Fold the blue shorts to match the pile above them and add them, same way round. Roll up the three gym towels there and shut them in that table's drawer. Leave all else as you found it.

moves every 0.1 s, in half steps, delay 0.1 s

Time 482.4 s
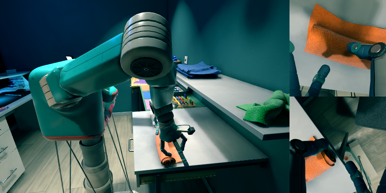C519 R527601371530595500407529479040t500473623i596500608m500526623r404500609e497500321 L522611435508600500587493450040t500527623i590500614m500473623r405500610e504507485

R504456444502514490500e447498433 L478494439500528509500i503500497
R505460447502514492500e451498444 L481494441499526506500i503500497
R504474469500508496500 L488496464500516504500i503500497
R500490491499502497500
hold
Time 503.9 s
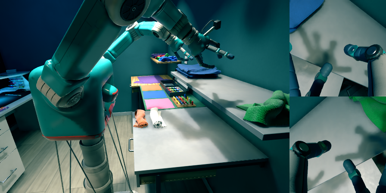C519 R567516397576565503437575479030t500478624i596500609m500521623r407500612e486474335 L560516459576565503564425483029t500522623i593500611m500479623r404500609e484479521

hold
R498496499 L499498502 B500500496
B500500486
B500500470
R495496497 L495496496 B500499455
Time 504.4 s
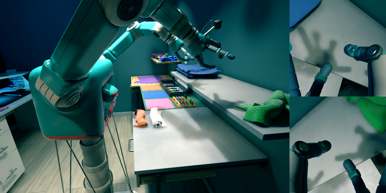C519 R566516393576565501437575480030t500478624i596500609m500521623r407500612e485474334 L561516456576564501563425482029t500522623i593500611m500479623r404500609e485479521

B500498444
B500496437
R501500498 L503500499 B500494432
B500492432
B500489436
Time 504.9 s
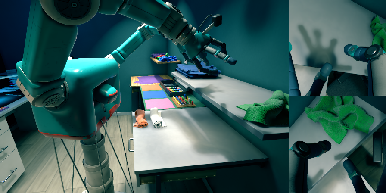C519 R555516363575565484434575495030t500478624i596500609m500521623r407500612e464474325 L564516426575564483558425468029t500522623i593500611m500479623r404500609e504479507

R500498500 B501487443
B501485452
B501483465
B502482476
R498494504
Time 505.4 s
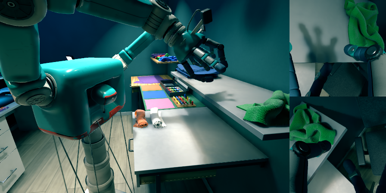C519 R542516343571565471434575507030t500478624i596500609m500521623r407500612e444475320 L562516402571564471551425458029t500522623i593500611m500479623r404500609e518479492

L497496501
L498496504
hold
R497498501
L497498501
